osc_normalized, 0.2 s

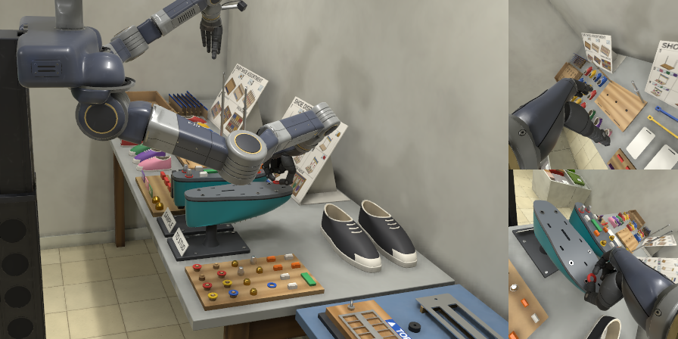R 553 -39 175, -2 3 -100, -43 90 4, 8, tips 17 30 107, 18 62 109, 6 44 67, -10 41 61, -21 40 55. L 539 559 429, -1 0 -100, -34 -94 0, 96, tips 15 12 123, 21 -106 124, 4 -106 125, -13 -107 122, -28 -104 102. Base. Camera -43 -1451 753, 33 88 -33, 94 -33 6

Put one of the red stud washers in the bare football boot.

[-0.003, 0.004, -0.073, 0.000, 0.000, 0.000, 1.00, 0.000, 0.000, 0.000, 0.000, 0.000, 0.000, 0.000, 0.000, 0.000, 0.000, 0.000, 0.000, 0.000, 0.000, 0.000, 0.000, 0.000, 0.000, 0.000, 0.000, 0.000, -1.00, 0.000, 0.000, 0.000, 0.000, 0.000, 0.000, 0.000, 0.000, 0.000, 0.000, 0.000, 0.000, 0.000, 0.000, 0.000, 0.000, 0.000, 0.000]
